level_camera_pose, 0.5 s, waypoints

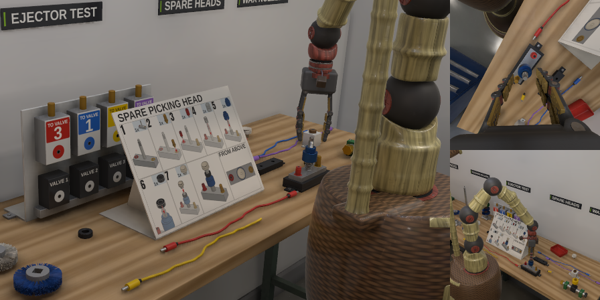R 277 543 1735, -1 100 0, -100 -1 3, 54. Base. Camera 692, 2 33 94, 100 -6 0
R569636684499600500400499503054 B500500500

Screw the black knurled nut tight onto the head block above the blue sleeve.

R543623658499600500401499485054
